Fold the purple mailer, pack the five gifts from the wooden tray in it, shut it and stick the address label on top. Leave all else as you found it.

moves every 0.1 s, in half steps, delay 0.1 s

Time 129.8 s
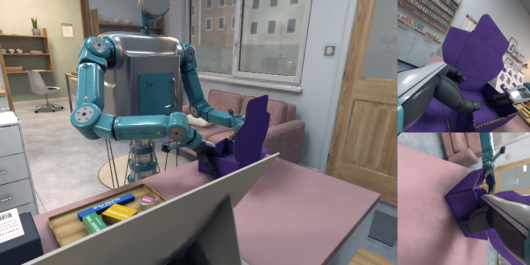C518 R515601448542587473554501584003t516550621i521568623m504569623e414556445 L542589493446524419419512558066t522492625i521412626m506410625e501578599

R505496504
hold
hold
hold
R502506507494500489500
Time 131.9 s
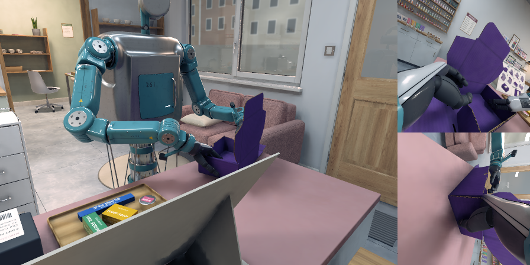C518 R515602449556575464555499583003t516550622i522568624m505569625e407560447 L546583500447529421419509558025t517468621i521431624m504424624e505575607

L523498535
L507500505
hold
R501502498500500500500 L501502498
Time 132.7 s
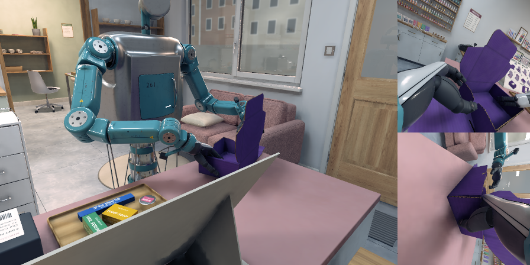C518 R516601449555575464555499583003t516550622i522568624m505569625e407560447 L551582509449536422418506557057t515489624i521417625m504417625e508572615

R500520500494498493500 L506496507503500499500
R497532501491496490500 L513488520505498498500
R496532500 L531488551510498495500
R496534499495498496500 L548494579517498494500
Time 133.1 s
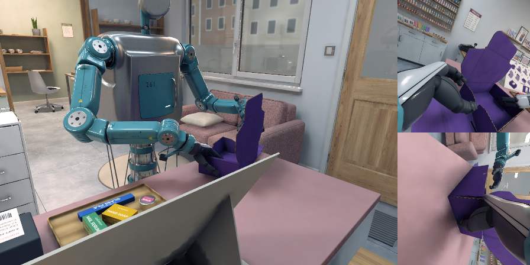C518 R516601449558573463555499584003t516550622i522568624m505569625e406560448 L552581512450538422418506557057t515489624i521417625m504417625e509570617

L556494591522496494500
L555500590521496495500
R496532499491498494500 L546522579517498496500
L539546560514498497500
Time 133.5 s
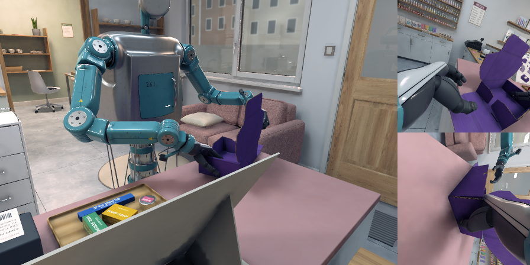C518 R516602449557574464555498584003t515550622i522568624m505570625e407560448 L564581533454551428416502555057t515489624i521417625m504417625e514561630

R494532498497498490500 L524568533
R494532498503498488500 L507580509
R494532498503498486500 L499572497
R494532498503498486500 L500554496
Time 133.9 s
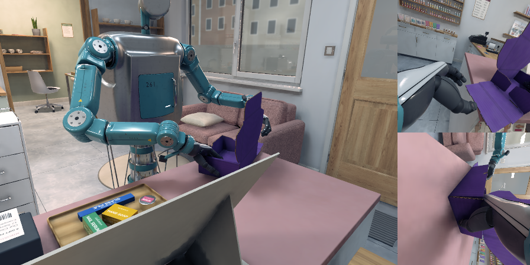C518 R516602449559574467554494584003t515550622i522568624m505570625e406560447 L568593539455555430416500554057t515489624i521417625m504417625e512563628

R494532498503498486500 L501532496
R494532498504500484500
hold
hold
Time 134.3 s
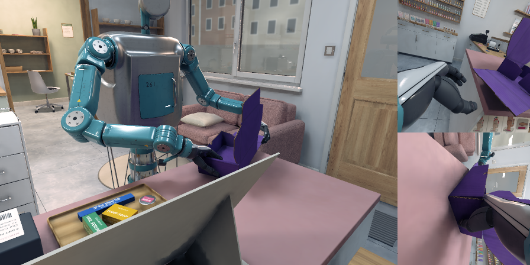C518 R515602448563573474554483582003t516550622i522568624m505570625e404560448 L568601539455555430416500554057t515489624i521417625m504417625e511565625

hold
hold
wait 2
L503502497
hold
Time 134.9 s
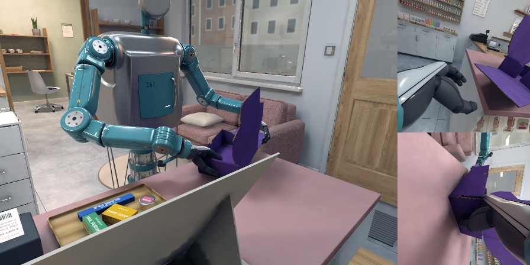C518 R515602448563573474554483582003t516550622i522568624m505570625e404560447 L568601539455555430416500554057t515489624i521417625m504417625e511565625

hold
hold
L482502484500496500500
R499530504490498492500 L461502469500492500500
R498530506485498494500 L450502463500492500500
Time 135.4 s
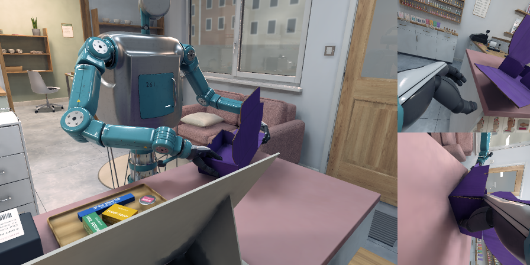C518 R515602448563573474554483582003t516550622i522568624m505570625e404560447 L565601537456555429415500553057t515489624i521417625m504417625e508566626

R500530506479498498500 L450498463501494498500
R499530508476498501500 L455488463502502494500
R500530506476500501500 L462476466503512488500
R500530506478500500500 L477464471506528479500
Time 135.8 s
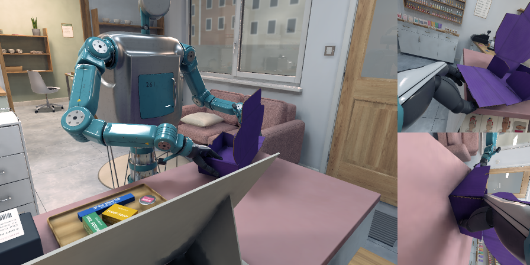C518 R516602448560573468554493584003t516551622i522568624m505570625e406560447 L555599529459557429414502552057t515489624i521417625m504417625e505567627

R498530506478498500500 L490456477509540471500
R499530504478498500500 L498460482511544468500
R499530504481500499500 L500470485511546468500i501500501
L499478487511546468500
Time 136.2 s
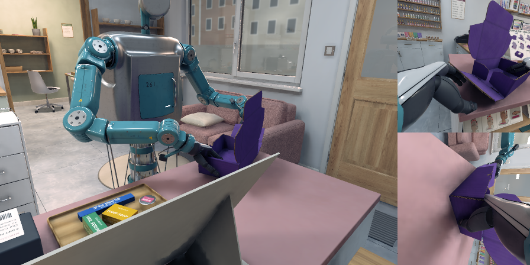C518 R516601449557572461554503584003t516550622i522568624m505569625e407560447 L552591526455571446434515574057t515489624i521417625m504417625e516562626

L501478487510546470500
L500478485510546470500
L500480483509546467500
L500480478509544467500
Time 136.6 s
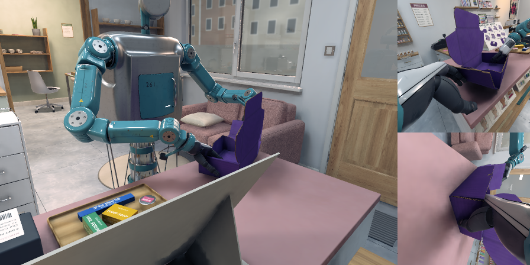C518 R516601449557572460554504584003t516550622i522568624m505569625e407560447 L552587524459585467468520592057t515489624i521417626m504417625e526558620

L499480476511544468500
L497482475511546468500i500500499
L495482474511546468500
L494482472510544470500
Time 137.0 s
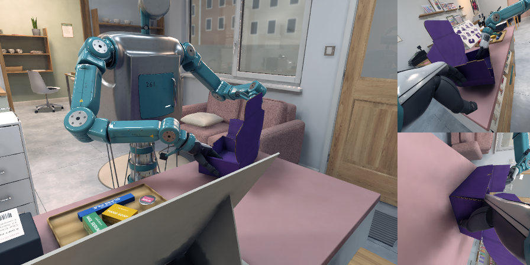C518 R516601449557572459554505584003t516550622i522568624m505569625e407560448 L552583520473595485505517598057t515489624i521418625m504417625e535554610

L492482467510544470500
L486482458510544470500
L484484453509540471500
L481492450505526481500
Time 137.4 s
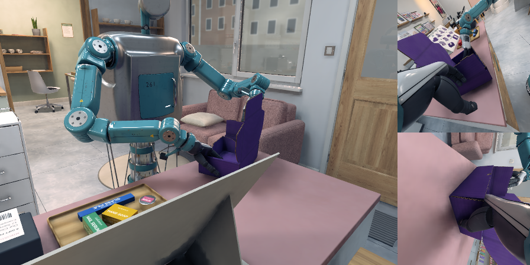C518 R516601449557572459554505584003t516550622i522568624m505569625e407560448 L550579514491600497536506593057t515489624i521418625m504417625e540551600

L477500448504512491500
L476512452
L477524454
L481534462m500496501
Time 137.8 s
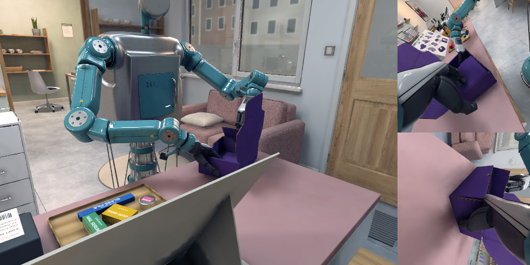C518 R516601449556572459554505584003t516550622i522568624m505569625e407560448 L545579503500600501548499588055t515489624i521420625m504419625e540551587

L486538469i500496501m500496501
L492528482
Li500497500
Li500499500
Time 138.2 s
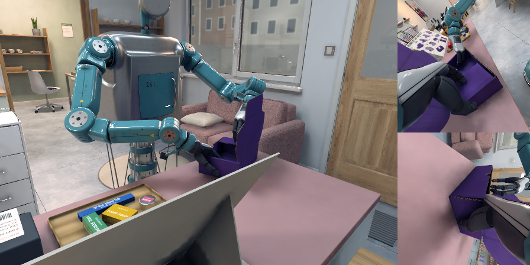C518 R516601449556572458555505583003t516550622i522568624m505569625e407560448 L543585499500600501548499588057t515489624i521416626m504417625e539553584

Li500501500m500497500
L501506496t500497500i500503500m500502500
L503516493t500495500i500505500m500505500
L504528491t500495500i500505500
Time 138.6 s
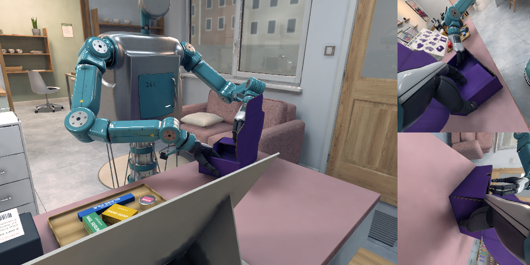C518 R516601449556572459555505583003t516550622i522568624m505569625e407560448 L543585498500600500548500588055t515488624i521418625m504418625e539553584

L503534493t500496500i500505500m500505500
L502536494t500496500i500505500m500505500
L503538499t500496500i500505500m499504501
L504538501i500505500m499504501
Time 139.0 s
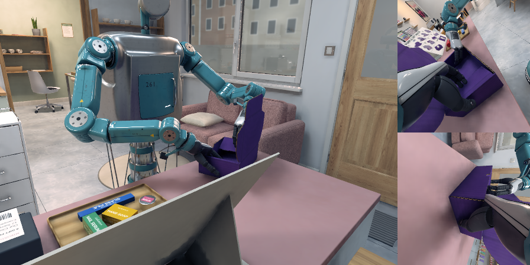C518 R516601449556572458555505583003t515550622i522568624m505569625e407560448 L543591497500600500548500588043t516483624i521424626m505425625e537555583

L504534501t499496500i500505500m500499501
L506534502t499496500i500501500m500498500
L505532504t500496500i500499500
L504530506t500496500
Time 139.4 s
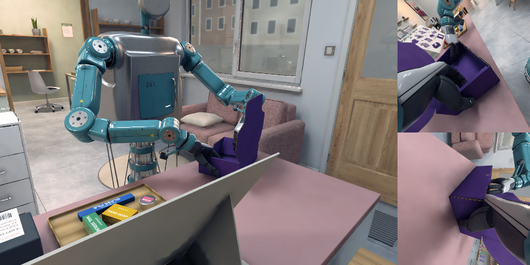C518 R516601449556572459555505583003t515550622i522568624m505569625e407560448 L543598498500600500548500588037t515478624i521427626m504425625e536556584

L506524507t500496500
L507518505t500496500
L507510505t500496500
L505506504499500497500t500496500
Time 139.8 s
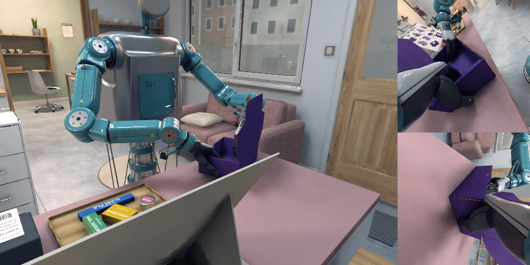C518 R516601449556572459555505583003t515550622i522568624m505569625e407560448 L544602499500600500547500588034t515474624i521425626m504424625e535558585

L504504506493500486500t500496500
L502504507487500473500t500497500i500501500
L501504509485500468500t500497500
L502504507483500467500t500497500i500502500
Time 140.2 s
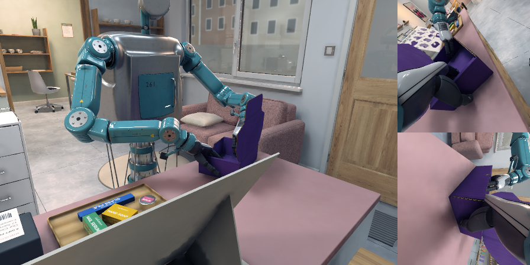C518 R516601449556572459555505583003t515550622i522568624m505569625e407560448 L544601500516598492547500588032t515469624i522422626m504422625e533559593

L502502507484500466500i499501500m500501500
L502502507484500466500t500497500m500501500
L502502505484500470500t500497500i499501500
L503502503486500475500i500501499
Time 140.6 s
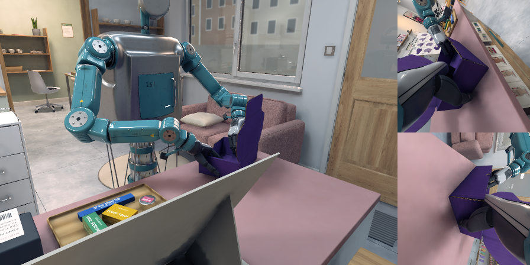C518 R516601449556572459555505583003t515550622i522568624m505569625e407560448 L544601501538590480548500588030t516466624i521419626m504421626e530562601

L504500501491500484500t500497500i500500499
Lm500501499
L504498500t499497500i500501500
Lt499497500i500501500
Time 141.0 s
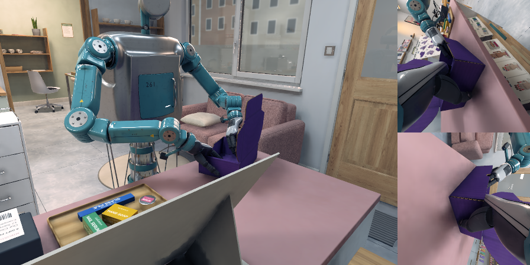C518 R516601449556572459555505584003t515550622i522568624m505569625e407560448 L545601502544586476548500588029t516463624i521417625m504420625e528563604

Lm500501500
Lt500497500i500501500
Lt500497500m500501500
Lt500497500
Lt501492497i499508500m500505499
L503500497t503477489i499519498m500511498
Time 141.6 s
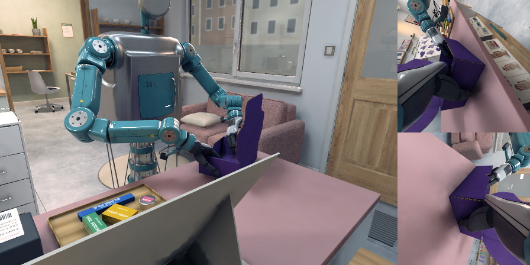C518 R516601449556572459555505584003t515550622i522568624m505569625e407560448 L545601502544586476548500588026t515459625i522416625m504419626e528562604

L503498497t505465479i499529495m501516496
Lt506463476i499529493m501516495
Lt505463477i499528493m501515496
Lt505464478i499521494m500511497
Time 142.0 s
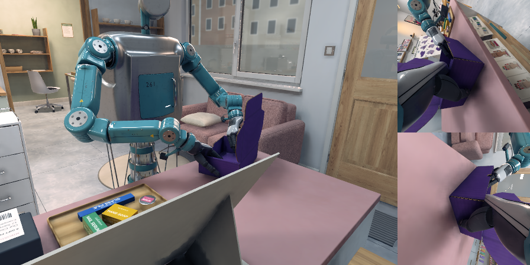C518 R516601449556572459555505584003t515550622i522568624m505569625e407560448 L546600503545586477547499588004t515451621i521432624m505431623e528562604

hold
hold
Lm500508498
L492502493498500499500
L492506493494500489500
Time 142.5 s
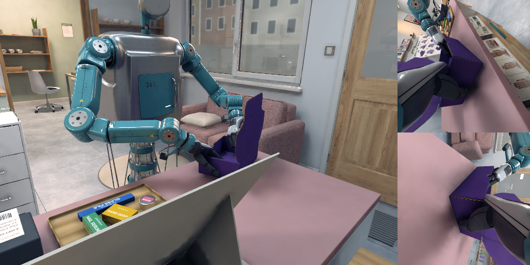C518 R516601449556572459555505584003t516550622i522568624m505569625e407560448 L546600503545586477547499588003t515450622i521432624m504431623e529562604

L492510493489500479500
L490514494484502474500
L490514494483502472500
L490518494489502479500
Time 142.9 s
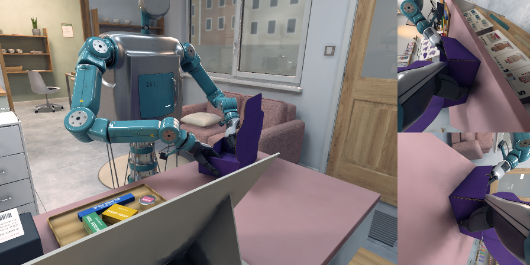C518 R516601449557571458555505583003t515550622i522568624m505569625e407560448 L546601503556577470546500589003t517451622i521432624m504432624e525564607

L491526494t504467478i499517494
L493532495
L493534495
Lt504465477i499515495
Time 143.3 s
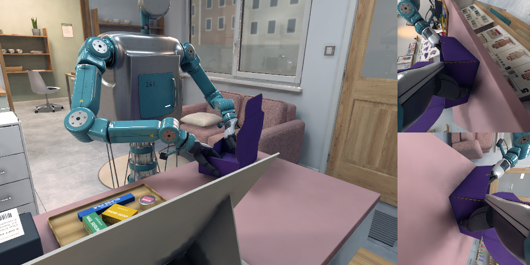C518 R516601449556571458555505583003t515550622i522568624m505569625e407560448 L546601502559575470545500589003t517452623i521434623m504433624e522566608

hold
hold
R498518499495498496500 L499516497498504495500
R498506499497500497500 L503504497501502498500
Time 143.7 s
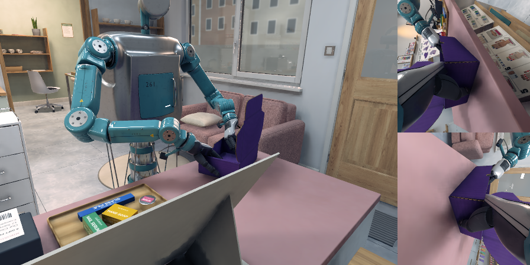C518 R516601449555572458555506583003t515550622i522568624m505569625e407560448 L546602502558577472545499589003t516452623i521434624m504433624e523566607

R496502499498504495500 L506498490498506495500
R493500497496508494500 L510498485494512493500t505467478i500517494
R490502498498512495500 L510500480495516496500
R487504499500514496500 L513502479497518497500t504470481i499516495m500507497
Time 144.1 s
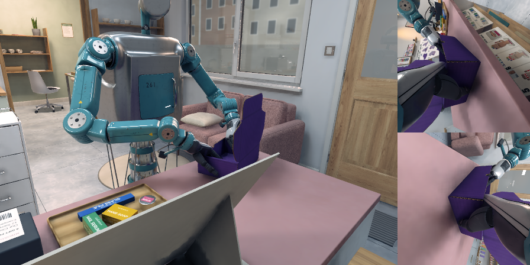C518 R514601448554571455559506580004t515550622i522568624m505569625e406561448 L547601500557576469549499587003t516451622i521433624m504432624e525565606

R487504499499514497500 L513502477496518499500t504469480
R487504499498514499500 L513502477496516499500t504467479i499517494m500508497
R489506500499512497500 L510504480498514499500
R491506501501510498500 L508504484498512499500t504473484i500513496m501506498
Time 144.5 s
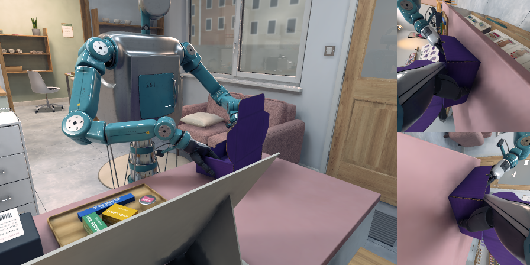C518 R512601447549571449568505574004t515550622i522568624m505569625e402564452 L550601495554576463558499581003t516451622i521433624m504432624e530561603

R495508502500508500500 L506506490498510499500t503474485i500512496m501505498
R497510501 L503508493t504471482i499515495m501506498
Lt504467479i499518494m500508497
hold
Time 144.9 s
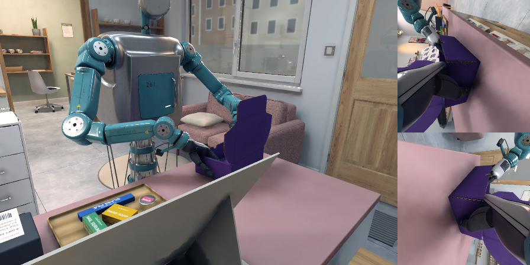C518 R511601447547571448571505570004t515550622i522568624m505569625e401566454 L551601493552576461562498579004t516451622i521433624m505432624e533559600

hold
R501500498500500500500 L501500498500500500500
hold
Lt504468479
hold
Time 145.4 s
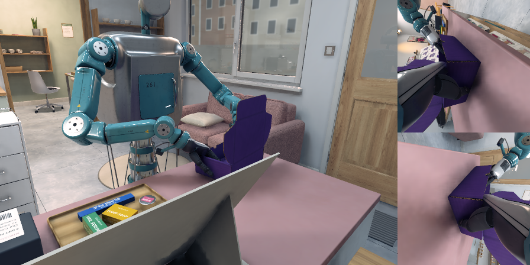C518 R510601447546572448571505570004t515550622i522568624m505569625e401566453 L551601493552577462561498579003t516450622i521432624m504431624e533559600

L499502502
hold
R500500500500500500500 L500500500500500500500
hold
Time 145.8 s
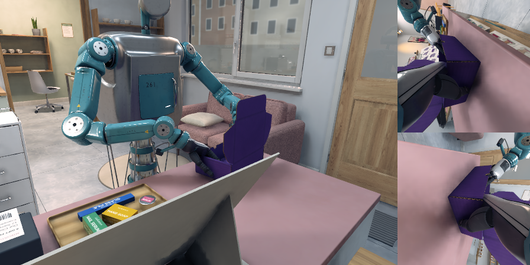C518 R510601447546572448571505570004t515550622i522568624m505569625e401566454 L551601493552576462561498579003t516450622i521432624m504431624e533559600

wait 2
Rt505530481i498482494m500489496 Lt504471482i499517494
Rt502514493i499492498m500495498 Lt502486493i500508498m500504499
Rt500499500i501500500m500501500 Lt500501500i501500500m500499500
Ri501501500 Li500499500
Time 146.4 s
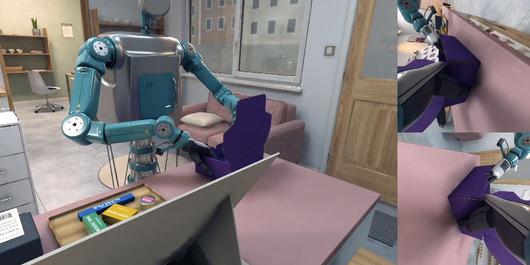C518 R510601447546572448571505570004t515550622i521568624m504570625e401565453 L551601493552577462561498579004t516450622i521432624m504431624e533559600

Rt500499500i500501500m500501500 Lt500501500i500498500m500498500
Rt500499500i500502500m500502500 Lt500501500i500498500m500498500
Rt500497500i500503500m500504500 Lt500503500i500496500m500496500
Rt500480501i500511501m500509500 Lt499519501i500489501m500491501
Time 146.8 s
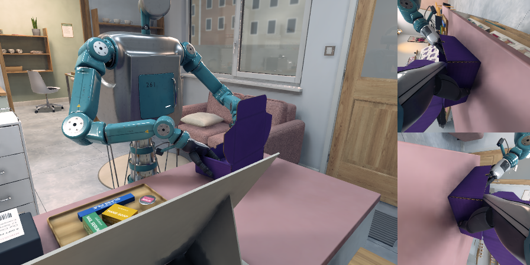C518 R510601447546572448571505570010t515547623i522571624m505572625e402566453 L551601493552576462561498579010t516454623i521429624m504428624e533559600

Rt500470502i499517501m500514500 Lt499524501
Rt500473501 Lt499520501i500495501m500495501
Rt500483500i499506500m500505500 Li500501500m500500501
Ri500499500m500499500 Lt500504500i500503500m500503500
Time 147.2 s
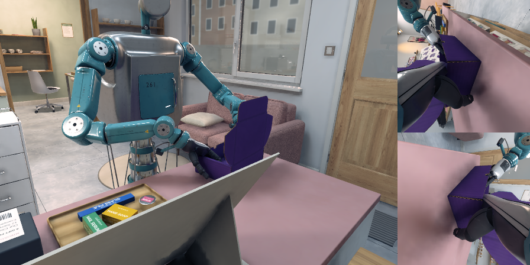C518 R510601447546572448571505570053t515519624i521588626m504586625e401566454 L551601493552576462561498579041t515476624i521419625m504420625e533559600

Ri500497500m500497500 Lt500502500i500504500m500504500
Ri500496500m500496500 Li500504500m500504500
Ri500496500m500496500 Li500504500m500504500
Ri500496500 Li500504500m500503500
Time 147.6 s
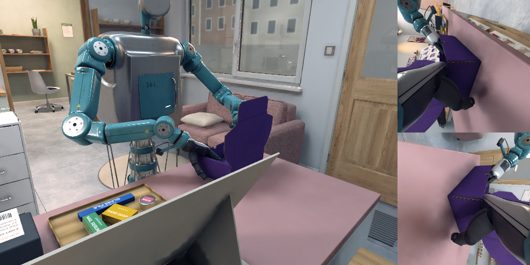C518 R510601447546572448571505570055t515514624i521585626m504583625e402566454 L551601493552576462561498579039t515478624i521423625m504424625e533559600

Ri500496500 Lm500502500
R496484505499498497500
R489462511
R485440511501508498500 L496484505496504499500
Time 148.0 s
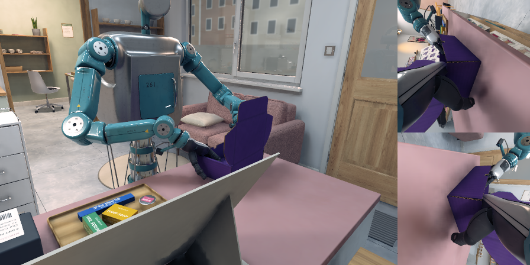C518 R510599447547571448571505570051t515514624i521580626m505581625e401565453 L551601493552576462561498579036t515478624i521427625m504427625e533559600

R485424505507522498500 L490458509
R482416484514536497500 L489436513498510499500
R475418456518548498500 L493420517502522501500
R465444426520554497500 L512410520506538502500
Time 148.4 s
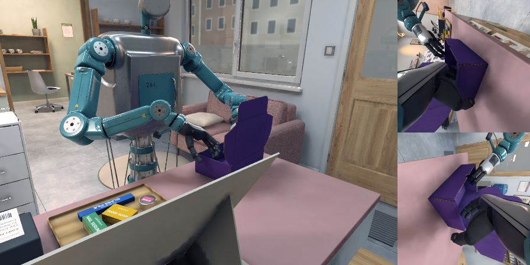C518 R505582446538574445583499556051t515514624i521580626m505580625e401565453 L549591495550575457566499575036t515478624i521427625m504427625e538553604

R458476404520556497500 L535400520509552504500e554426493
R454496394520558497500 L562404516509558504500e546436466
R453500391520558497500e496504505 L581416508509560504500
R453502391520556497500e504502501 L577436502507562503500
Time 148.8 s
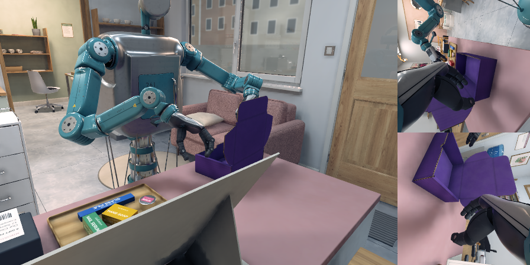C518 R495577425516583446598491516051t515514624i521580626m505580625e399566454 L558571499531579447589496546036t515479624i521427625m504427625e548539598

R453502389520556497500 L563452499507562503500
R452500388519556497500 L538470498506544502500
R452500388519556497500
R453502391520556499500
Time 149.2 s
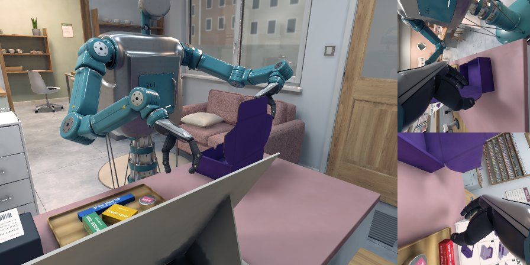C518 R484578401497590457596490473051t515514624i521580626m505580625e402564451 L568562499509582443599497511036t515479624i521427625m504427625e551532583

R455504396520556499500
R467520420519556497500
R484538453519554497500 L500500500
R497534481513538499500
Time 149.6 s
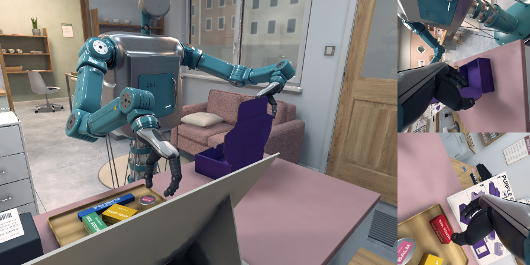C518 R476580384486595473579495439051t515514624i521580626m504580625e408561448 L568562499509582443599496511036t515479624i521427625m504427625e551532583

R501516496504516500500
hold
hold
hold
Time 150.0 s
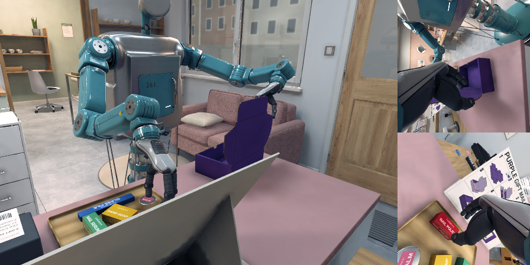C518 R475584382483597482567498426051t515514624i521580626m504580625e413561449 L568562499509582443599496511036t515479624i521427625m504427625e551532583

hold
hold
L497500501
hold
hold
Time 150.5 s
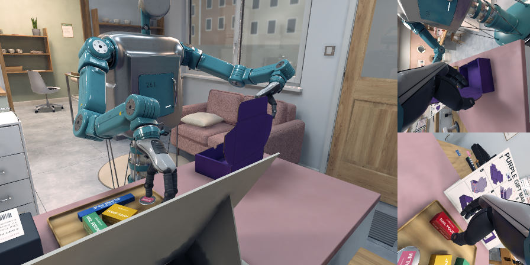C518 R475584382483597482567498426051t515514624i521580626m504580625e413561449 L568562499509582443599496511036t515479624i521427625m504427625e551532584

R498522499501502503500
R498544499502504505500
R498550499
R498546499
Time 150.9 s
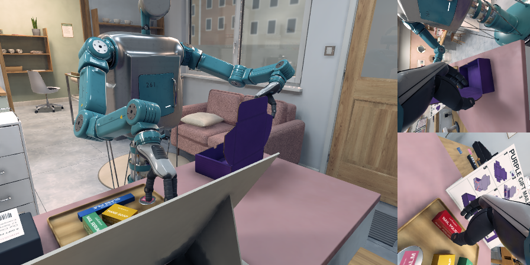C518 R475590382480597483566501425051t515514624i521580626m504580625e413562450 L568562499509582443599496511036t515479624i521427625m504427625e551532584

R499542502
R499538502
R500524500
hold
